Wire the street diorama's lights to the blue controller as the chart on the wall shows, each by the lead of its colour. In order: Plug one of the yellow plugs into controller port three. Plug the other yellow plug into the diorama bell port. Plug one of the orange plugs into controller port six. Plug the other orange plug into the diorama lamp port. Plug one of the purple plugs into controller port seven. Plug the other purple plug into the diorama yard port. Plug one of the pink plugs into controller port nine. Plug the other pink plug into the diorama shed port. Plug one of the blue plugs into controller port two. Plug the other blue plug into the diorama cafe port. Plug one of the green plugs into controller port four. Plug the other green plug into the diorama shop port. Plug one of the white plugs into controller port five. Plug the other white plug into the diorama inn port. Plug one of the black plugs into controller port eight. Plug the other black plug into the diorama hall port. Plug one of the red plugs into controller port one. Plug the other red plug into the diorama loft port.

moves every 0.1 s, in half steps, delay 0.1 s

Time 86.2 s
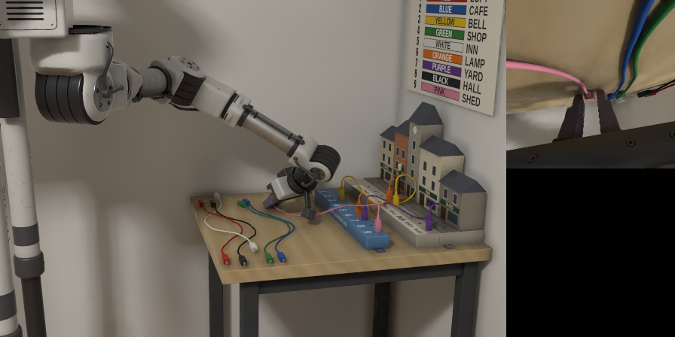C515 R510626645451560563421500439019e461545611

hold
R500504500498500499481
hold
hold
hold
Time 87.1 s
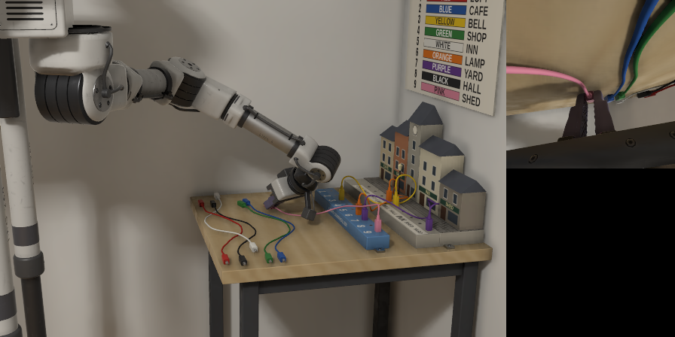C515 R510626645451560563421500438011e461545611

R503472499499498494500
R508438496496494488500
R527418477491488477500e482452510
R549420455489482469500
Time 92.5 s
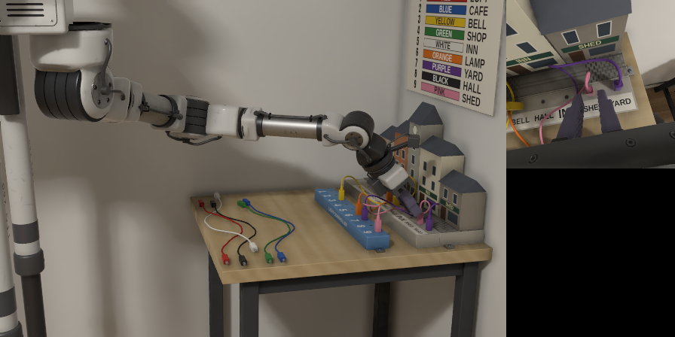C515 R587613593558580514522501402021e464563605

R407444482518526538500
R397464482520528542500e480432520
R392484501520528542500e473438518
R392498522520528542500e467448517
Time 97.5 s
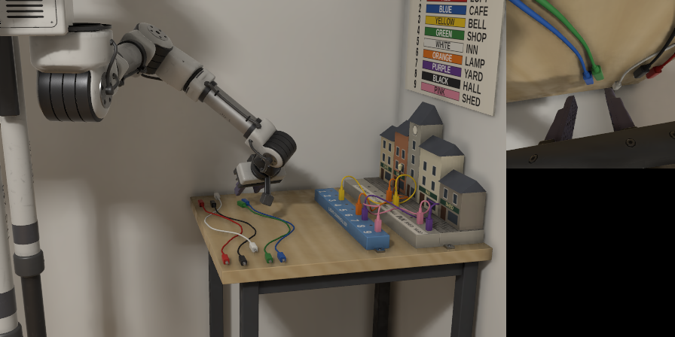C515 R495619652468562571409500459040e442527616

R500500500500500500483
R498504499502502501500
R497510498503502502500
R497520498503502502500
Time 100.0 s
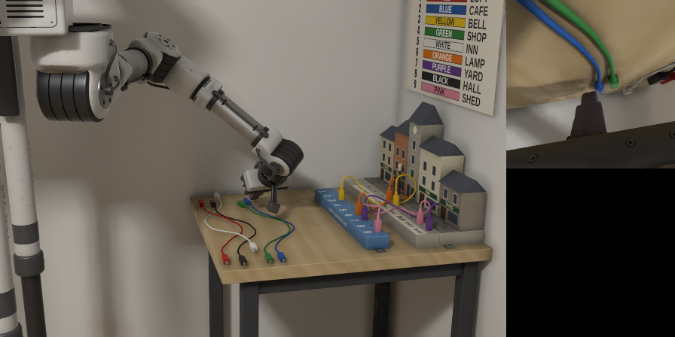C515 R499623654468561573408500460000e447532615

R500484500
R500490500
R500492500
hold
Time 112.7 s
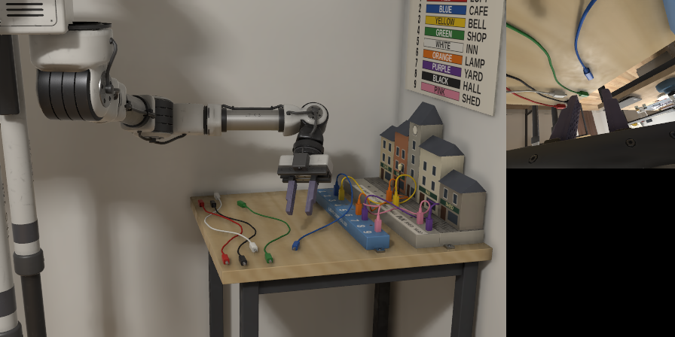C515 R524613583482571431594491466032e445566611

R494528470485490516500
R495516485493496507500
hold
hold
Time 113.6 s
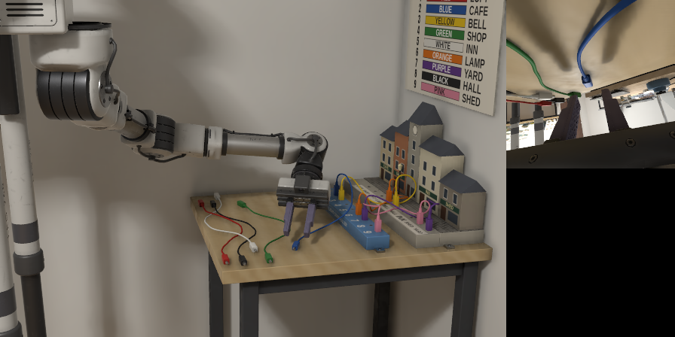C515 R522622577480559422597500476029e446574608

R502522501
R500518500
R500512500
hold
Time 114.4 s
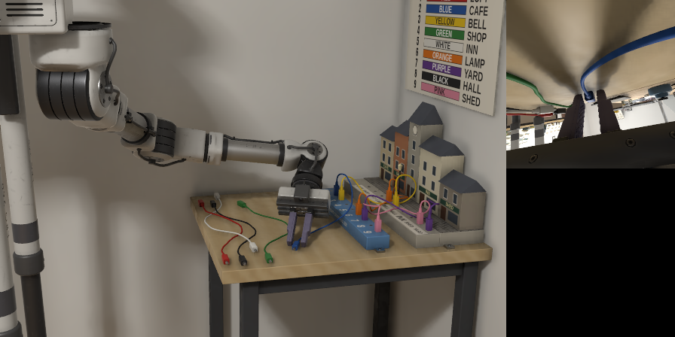C515 R522627577481561423597500476018e446576607

hold
hold
hold
R502468501505504496500e495478511
R506434509509508489500e494458520
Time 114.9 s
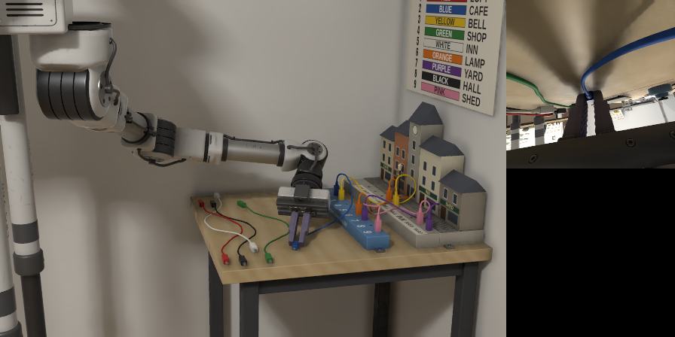C515 R522626577481561423597500475011e446576607

R520416535518514480500
R535418559525520473500
R543428576530522469500
R548438584531522470500
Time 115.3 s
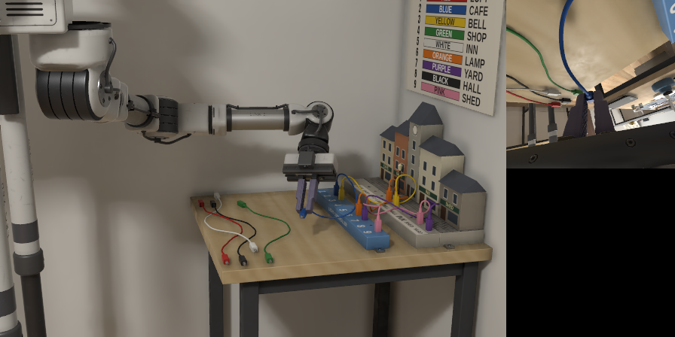C515 R528609586483574435592489463011e448565611

R548442587531522470500e528430509
R548442587530522469500e524432506
R548442587530522469500
R548442587531522468500
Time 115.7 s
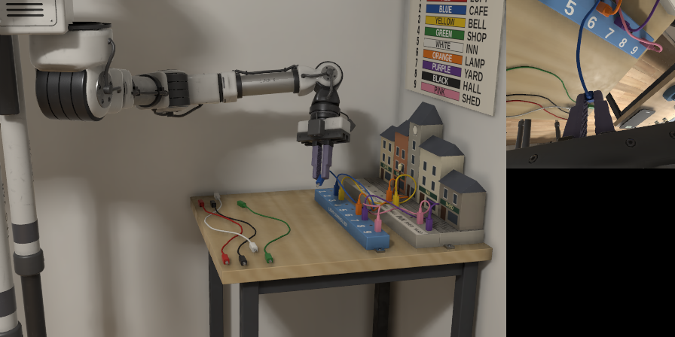C515 R538596605493589456581479445011e454550613

R547444586533522469500
R547446586531522470500
R553450583530522469500e512458496
R561454578531522468500
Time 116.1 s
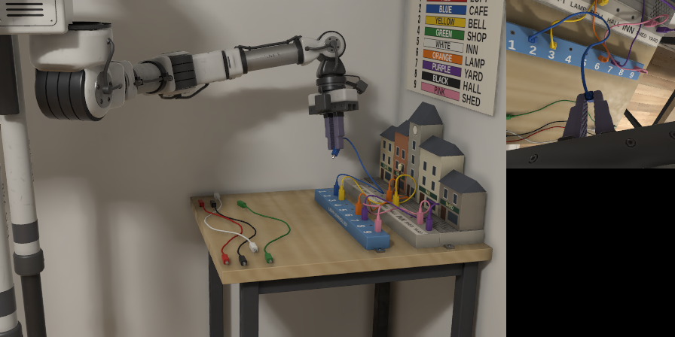C515 R549584623509597477565477427011e457541612

R571462573531522468500
R578472570530522469500
R577480572530522469500
R569488577531522468500
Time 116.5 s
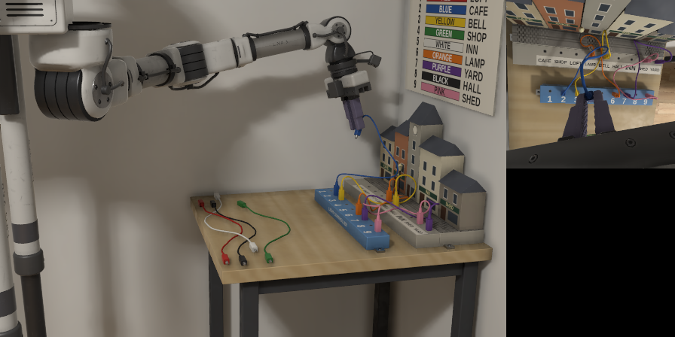C515 R564576639528596495546481413011e463535610

R550500588531522468500e506510494
R530518596531520468500e492520504
R516544592530520469500
R509570578525518473500
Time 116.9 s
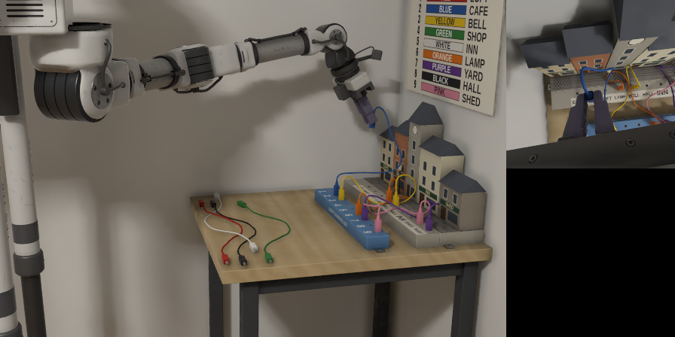C515 R574577658550586509528494404011e467536608

R507594548515510484500
R506612520
R507616504
R503606502
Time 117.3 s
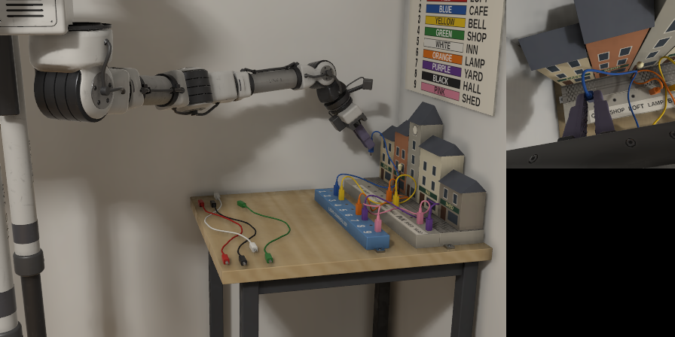C515 R575597666559580513521501402011e466549608

R501580498
R499552497e510518492
R500524500e506504494
Re502500497
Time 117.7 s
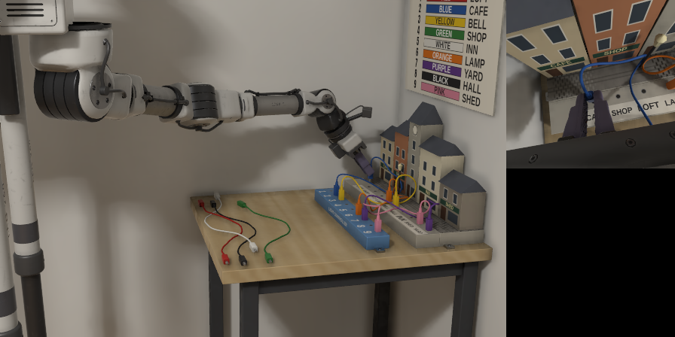C515 R575612666559580513521500402011e469557604

hold
hold
R496506499
R496510499
R497516501
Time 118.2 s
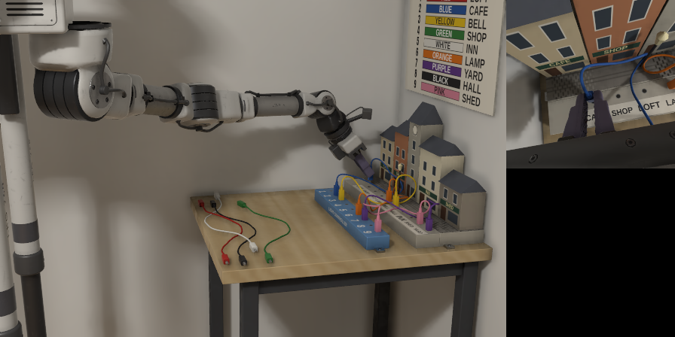C515 R575613666559580513521500402011e469557604

R498518499
R500520500
R500522500
R500526500
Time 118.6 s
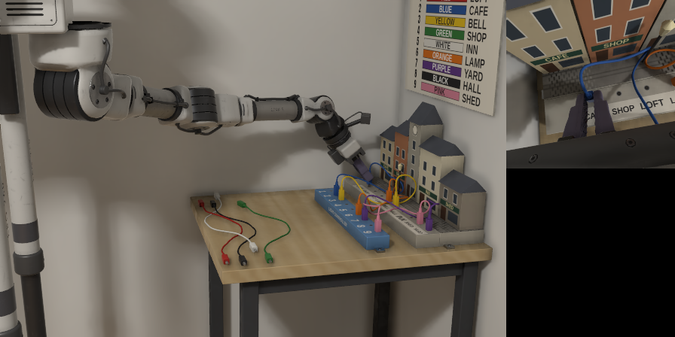C515 R575616666559580513521500402011e469559604

R500530500499500502500
R500530500
hold
hold
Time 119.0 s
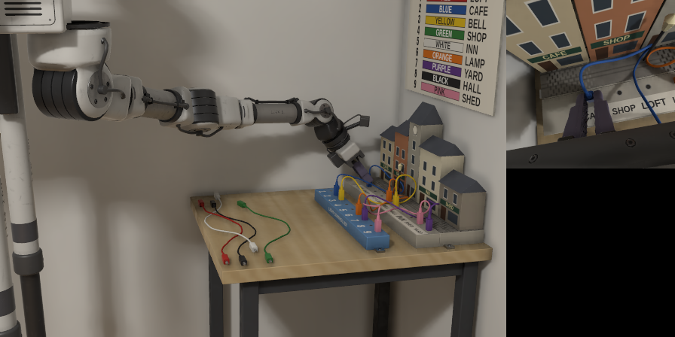C515 R575617666560579513521500402011e470560603

R500512500
R500502500501500503510
hold
R500500500499500502500
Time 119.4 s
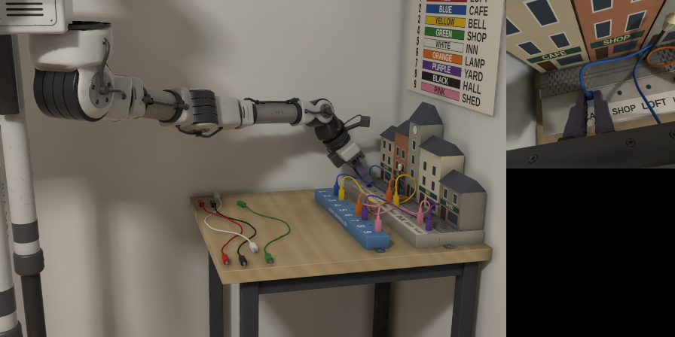C515 R575617666559579513521500402011e469560603

hold
R500500500
hold
R496496499
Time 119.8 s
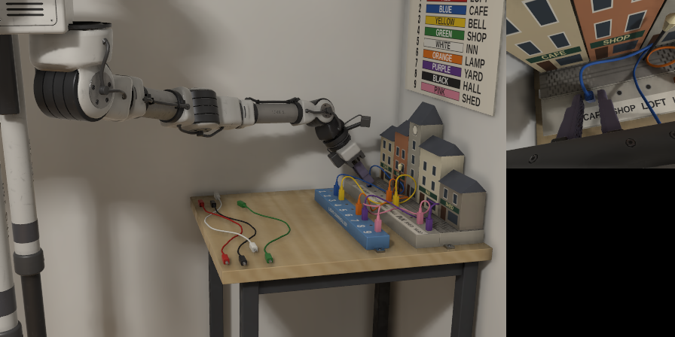C515 R575617666559580513521500402021e470559603

R483478496
R468458494502500501500e435490536
R455444492505506511500e440472537
R447440489509516523511e455456528
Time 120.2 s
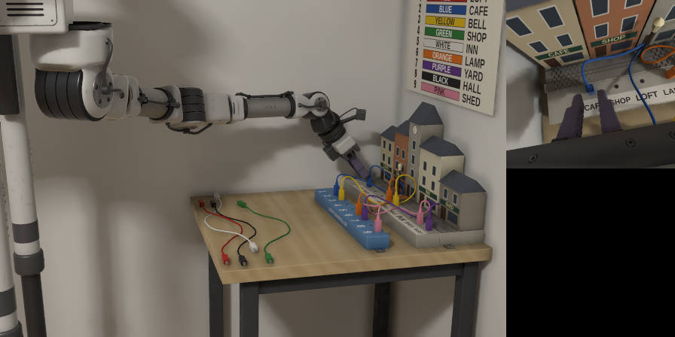C515 R570612665558580513521501402021e462559607

R441444488514522533500
R431454488517526540500
R425468487519528541500
R422482484520528542500
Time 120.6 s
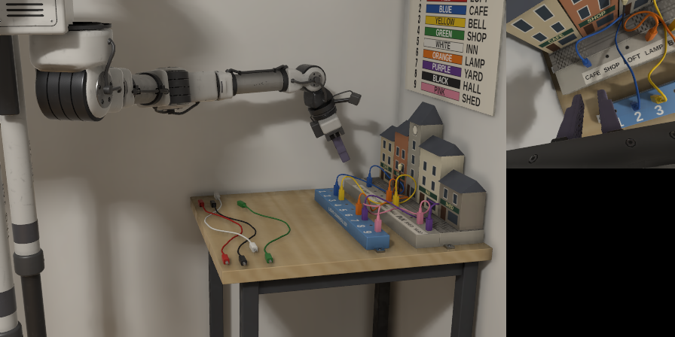C515 R557601663539591515502515401026e454549613

R422494484519526544500e472458510
R422500484517526543500
R422508484517528543500
R423514483519528544500
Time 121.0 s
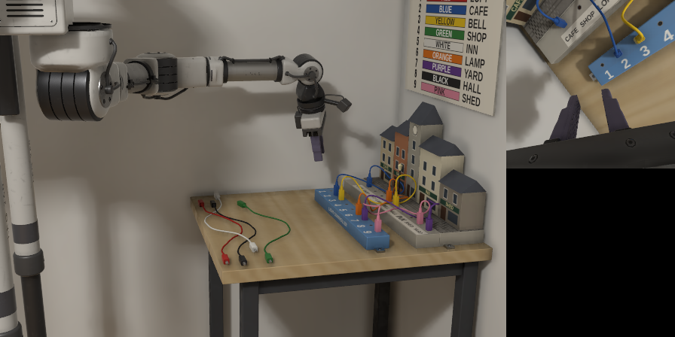C515 R540600660514596523477526406032e447541615

R426518482519528544500
R427520483517526543500
R427522483519526541500e486472503
R427522483519526541500
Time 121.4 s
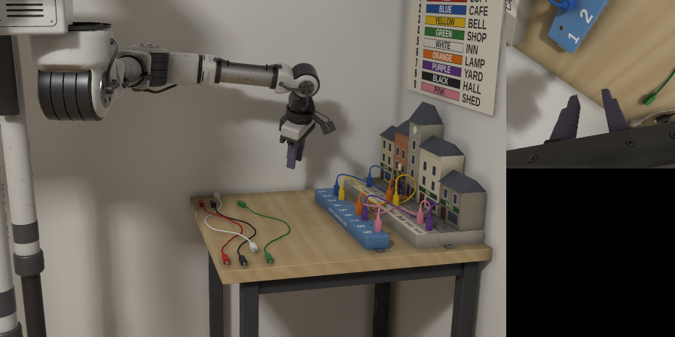C515 R524604656490593536450527418032e442537617

R428522482517526543500
R429524480517526543500
R431528481520528542500
R434534483519526541500e506488499
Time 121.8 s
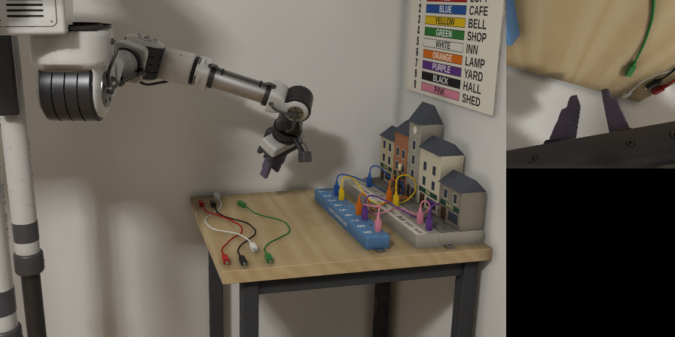C515 R508608652472580553428519433032e439532617

R442542483519526541500
R448544485518524538500
R460540488513518528500
R474528492506510516500
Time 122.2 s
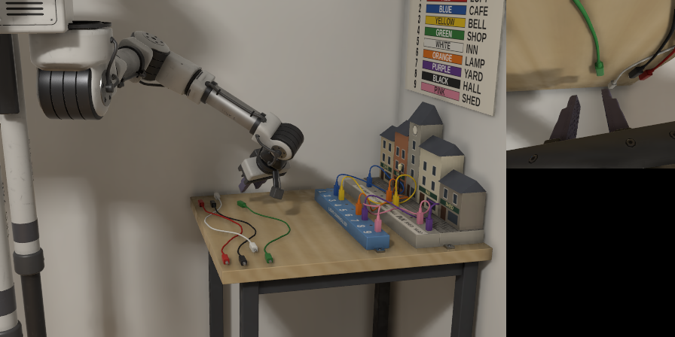C515 R495617649463562569413504450032e441532617

R488516497503504507500
R497506498
hold
hold
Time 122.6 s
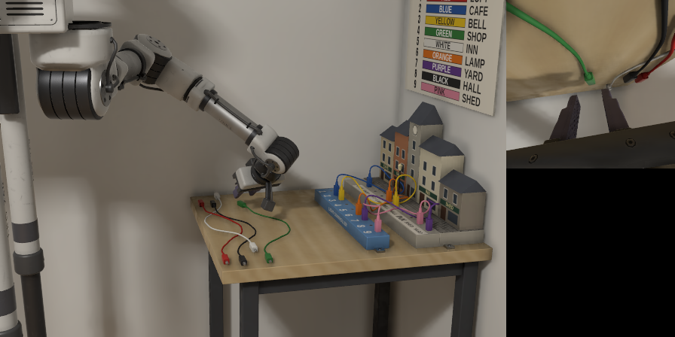C515 R493620648463559572412501453032e442533617

R500484500497498501500
R498474499497496501500
R497488498497496501500
R496510499500496500500
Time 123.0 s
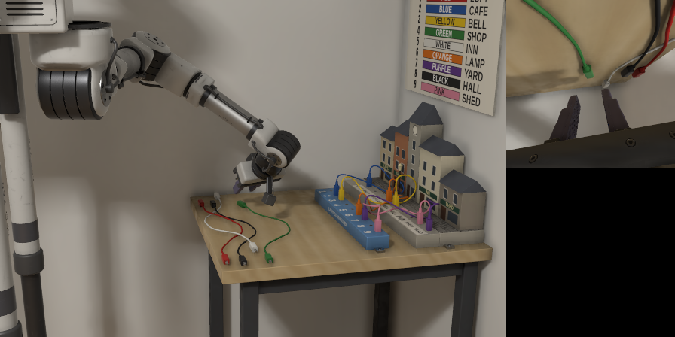C515 R493617648461560570413500452032e441532617

R497514501500498500500
hold
hold
hold
R500494500
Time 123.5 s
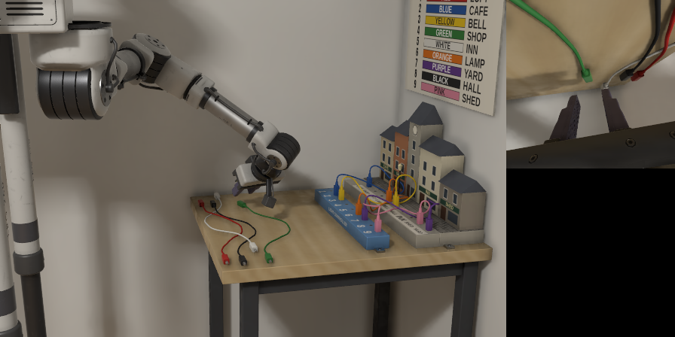C515 R492619648460560569413500451032e441533617

R500488500
R500496500
R500510500
R500512500
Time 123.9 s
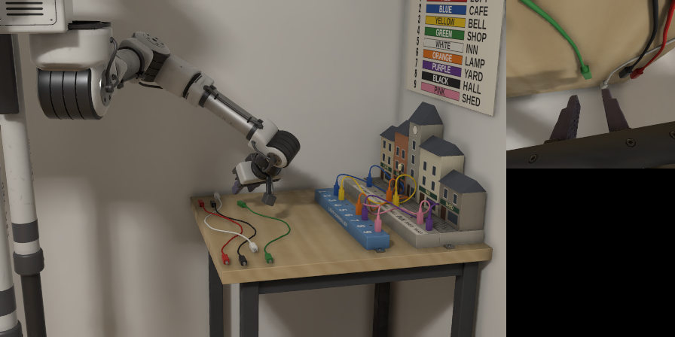C515 R492618648460560569413500451032e441532617

hold
hold
hold
R500490500
R500484500501498498500
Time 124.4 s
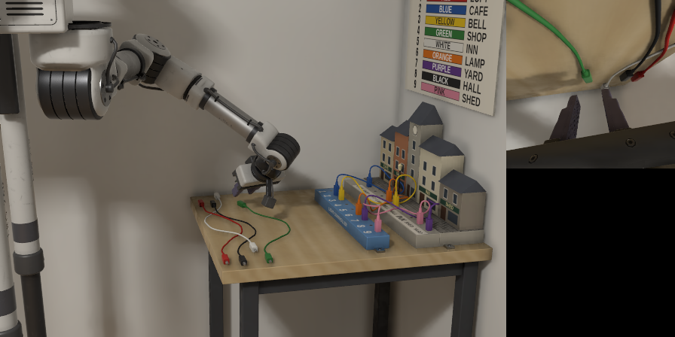C515 R492619648460560569413500451032e441533617

R498494499
R499510497
R501512498
hold
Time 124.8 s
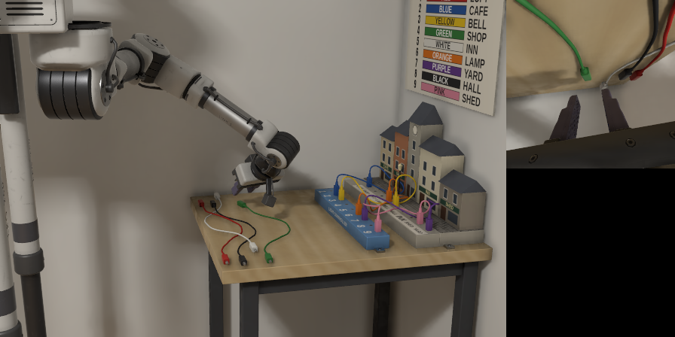C515 R492618648460560569414501450032e441533617

hold
hold
R500494500
R499488502499502502500
R499496502
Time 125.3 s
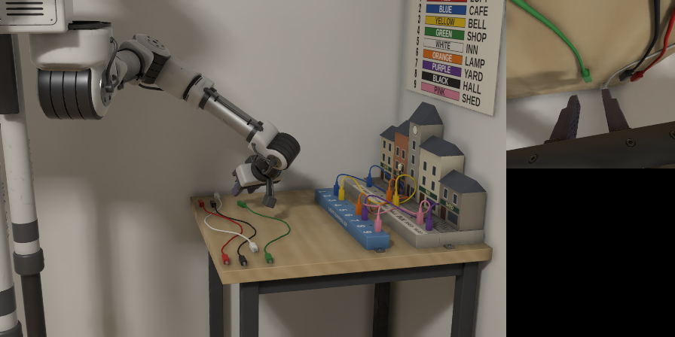C515 R492618648460560569413501450032e441533617

R502510501500502500500
R502512501e506498499
R500506500e506496499
hold
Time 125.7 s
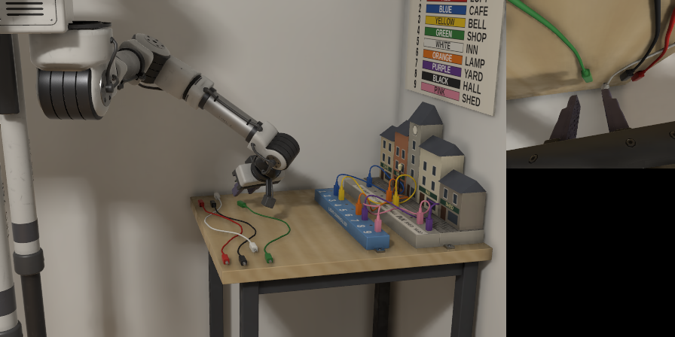C515 R492619648461560570413500451032e441533617

hold
R500510500500500500487
R501520498
R501524498498498499500
